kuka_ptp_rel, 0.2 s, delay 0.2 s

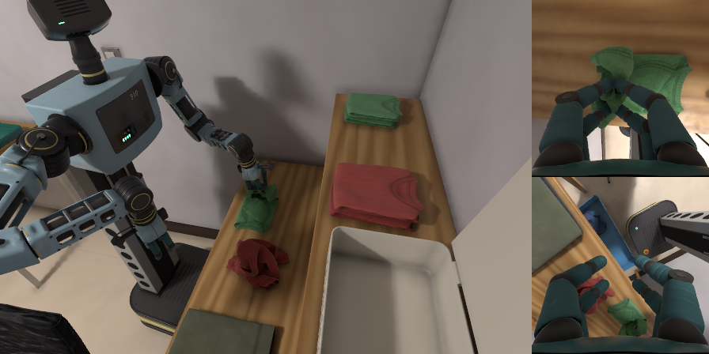R joints 62 80 -80 144 -103 84 91, 286 -234 226, -5 3 -100, -89 44 5, 33, tips 18 -24 131, 19 25 131, -19 24 131, -19 -24 131. L joints 7 17 -27 110 6 -102 124, 432 180 110, 21 14 -97, 9 -99 -12, 0, tips 18 0 130, 19 -16 131, -19 -18 129, -19 -2 128. Torso joints 809. Base. Camera 758 -587 921, -27 69 -67, 95 32 -5

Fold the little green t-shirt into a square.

R: GRIP(32.6)
L: PTP_REL {A1 2.49, A2 -2.94, A3 -4.10, A4 -5.53, A5 -4.53, A6 -1.60, A7 1.82}
